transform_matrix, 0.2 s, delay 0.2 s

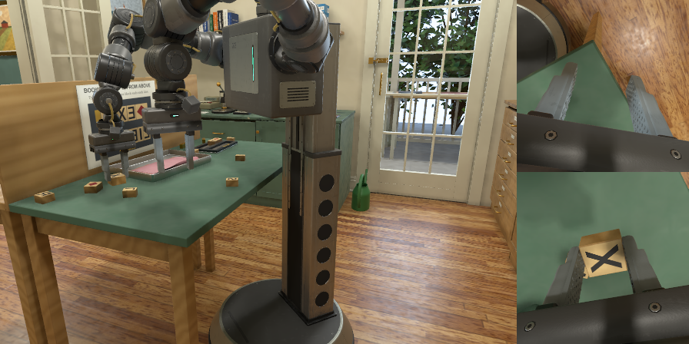R 530 3 92, 0 0 -100, 96 27 0, 39. L 431 320 183, 0 0 -100, 100 1 0, 51. Base. Camera 592 1071 384, -41 -87 -28, -90 43 -1
right matrix: -0.266 0.964 0.004 0.530 0.964 0.266 -0.002 0.003 -0.003 0.003 -1.000 0.092; gripper: 0.039
left matrix: -0.007 1.000 0.003 0.431 1.000 0.007 0.002 0.320 0.002 0.003 -1.000 0.183; gripper: 0.051
base: 0.000 0.000 0.000

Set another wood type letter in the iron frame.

right matrix: -0.266 0.964 0.003 0.530 0.964 0.266 -0.002 0.003 -0.003 0.003 -1.000 0.092; gripper: 0.037
base: 0.000 0.000 -0.003
